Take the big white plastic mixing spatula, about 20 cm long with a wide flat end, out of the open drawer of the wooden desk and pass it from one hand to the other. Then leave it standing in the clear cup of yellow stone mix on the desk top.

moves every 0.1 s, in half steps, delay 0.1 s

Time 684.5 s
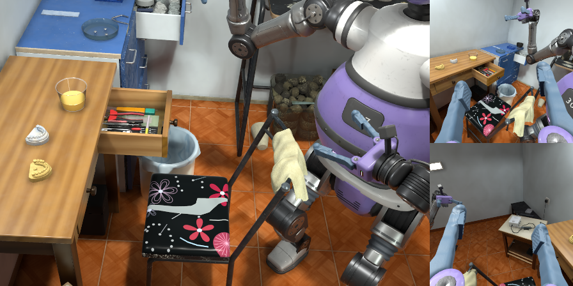C542 R521644558487507401409538514100e547717627 L583669458439507579572463559100e668721441

hold
R496506499501502498500
R491514496505504494500
R479528493508506491500
R468544490513510486500
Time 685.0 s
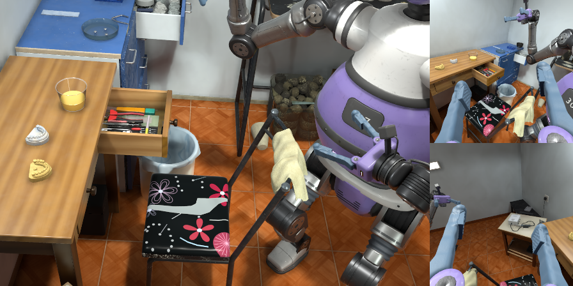C542 R520646557486510402410540517100e547717628 L583669458439507579572463559100e668721441

R459558489517514480500
R452568487521518477500
R449572490522518477500
R450574492525518478500
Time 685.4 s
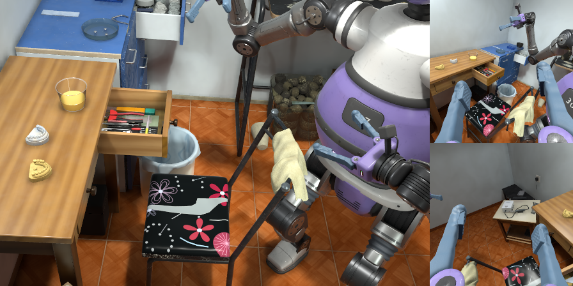C542 R509662554477528407422551535100e550717632 L583669458439507579572463559100e668721441

R452574493526518480500
R450576494526518482500
R451578497527518484500
R452578499529516483500
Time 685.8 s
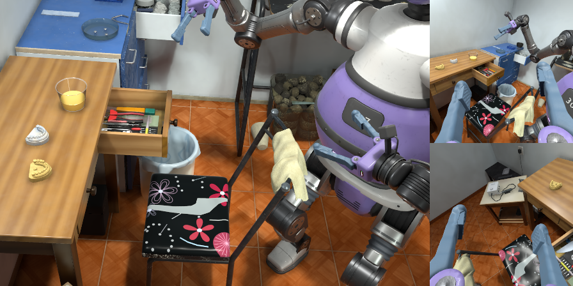C542 R498679553470549418435553555100e550712637 L583669458439507579572463559100e668721441

R452580501529516485500
R453580503530518487500
R454582507530518489500
R453584509531518491500
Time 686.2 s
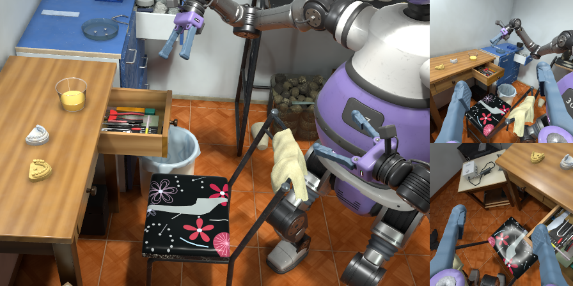C542 R489694553468567433447546571100e548707640 L583669458439507579572463559100e668721441

R454584513531518493500
R454584515532518495500
R457584517532518495500
R459582516532520497500
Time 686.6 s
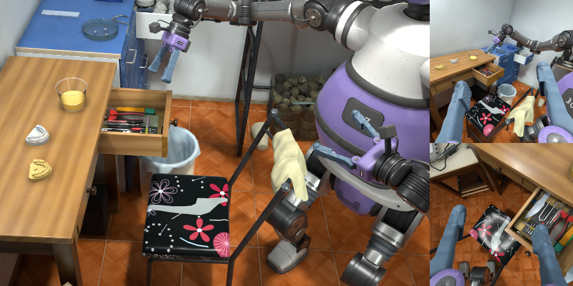C542 R478714556464582456460529587100e543698641 L583669458439507579572463559100e668721441

R460580520531520499500
R461578524530520502500
R462578526530520504500
R464578525530520504500
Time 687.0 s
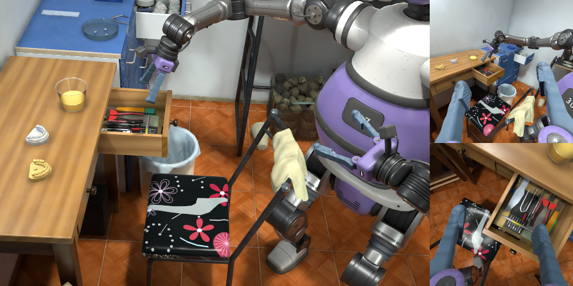C542 R468733562459590486476504597100e535691636 L583669458439507579572463559100e668721441

R465578525528520504500
R466576526527522507500
R472566525523520508500
R479552521519514507500
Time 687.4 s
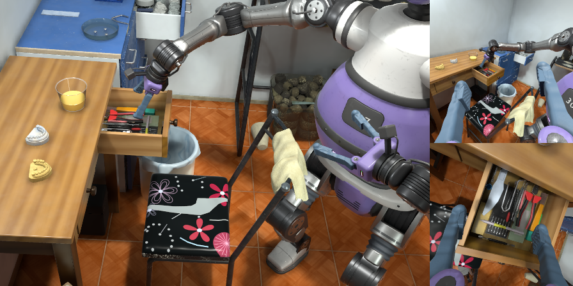C542 R461750568455589511492484598100e533701626 L583669458439507579572463559100e668721441

R487536514514510504500
R493518506507506502500
R497506503502502501500
R500502500
